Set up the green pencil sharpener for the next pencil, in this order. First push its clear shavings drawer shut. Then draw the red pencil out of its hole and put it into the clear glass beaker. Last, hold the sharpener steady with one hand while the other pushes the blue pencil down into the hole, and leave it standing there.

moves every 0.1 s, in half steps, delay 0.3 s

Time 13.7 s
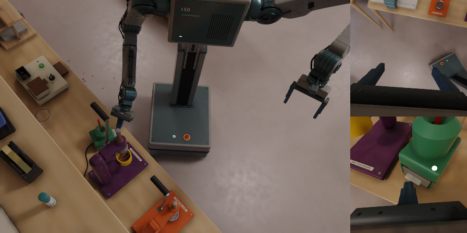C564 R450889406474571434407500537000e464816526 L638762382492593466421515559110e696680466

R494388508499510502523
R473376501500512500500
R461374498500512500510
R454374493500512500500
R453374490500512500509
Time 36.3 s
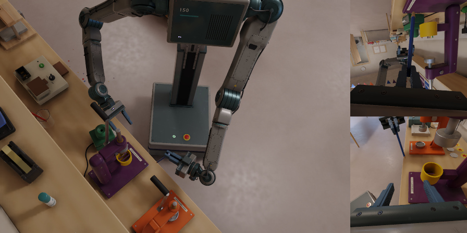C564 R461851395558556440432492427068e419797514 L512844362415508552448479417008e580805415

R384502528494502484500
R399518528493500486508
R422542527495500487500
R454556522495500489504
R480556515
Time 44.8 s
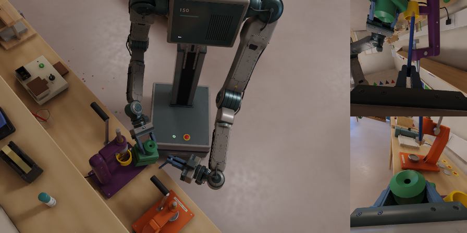C564 R495865370537541416421467449066e477826506 L513820349410509544455479413008e580803413

R503496425497530508500
R501496431497526508500
R500494440497522508500
R500494454497518505500
R501492467498512503500
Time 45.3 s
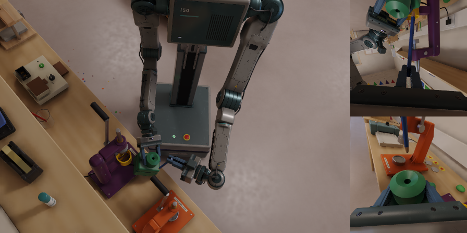C564 R496865354513541410411465471066e493828494 L513820349410509543456479413008e580803413

R501492484498506503500
hold
hold
R502492501497500501500
hold
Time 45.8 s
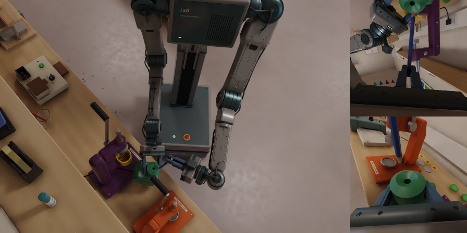C564 R496865344500541409409461483066e499828484 L513820349410509544456479413008e580803413

hold
hold
L496504507501500503500
L488514511502502504500
L482520512502502504500
L484520509
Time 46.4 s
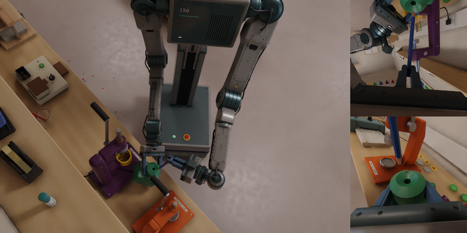C564 R496865344499541409409461484066e500828484 L513820349410509544456479413008e580803413

L488520507499500502500
L491520503
L491520503
L491522503
L488528504
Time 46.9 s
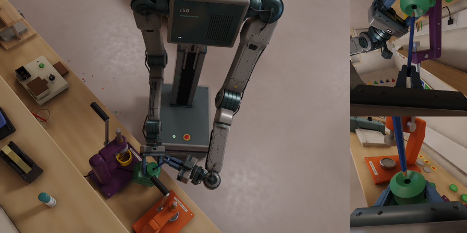C564 R496865344499540409409462484066e500828484 L510824350411507545455480413008e579802412

L486532503
L489530502
L492524504
L495516504
L497510505
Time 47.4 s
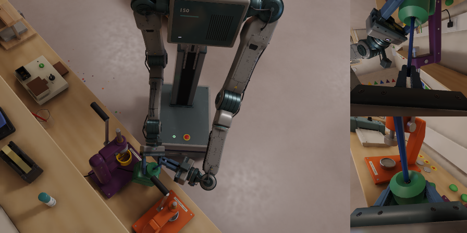C564 R496865344499540409409461484066e500828484 L507831350411506544455479413008e578799409

L498504503
hold
hold
hold
hold
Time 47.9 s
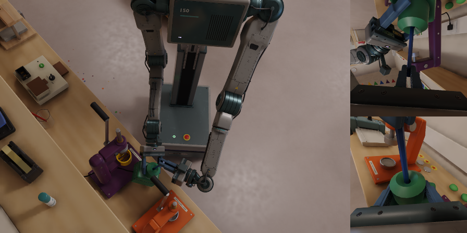C564 R496865344499541409409461484066e500828484 L505835350411506545455479413008e578795405

L501498506499500502532
hold
hold
hold
hold
hold
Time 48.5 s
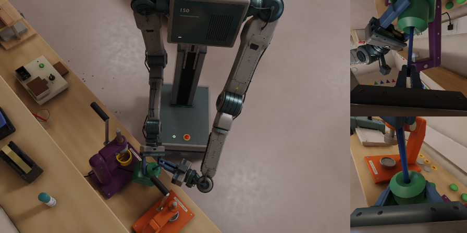C564 R496866344499541409409461484066e499828484 L505835349411506545455479413008e578794404

L514492500
L533486494
L554480488500498500500
L567476490
R502492511499496502500 L578476499500494500500
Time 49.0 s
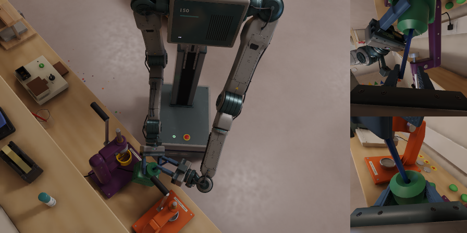C564 R496865344499540409409461484066e500828484 L505836349411506545455479413040e578794404

R502492530498490499500 L585472514500490500500
R501490552499482497500 L591472530500484500500
R502488572499478494500 L592470543500482500500
R501486580499474494500 L590470546499480502500
R500490587499472494500 L588472545501482503500
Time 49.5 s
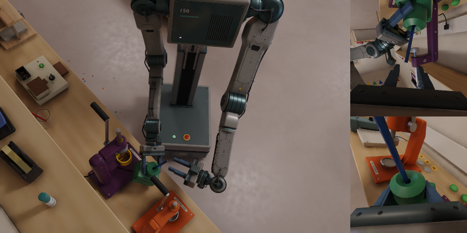C564 R496865345501541409409462482066e499828485 L519832347409507541458479412040e586803411

R496492582499468494500 L577476540501484503500
R493496575498466496500 L562482530502488501500
R489498567498464499500 L540486520500492500500
R485502565497462501500
R482502563496462502500
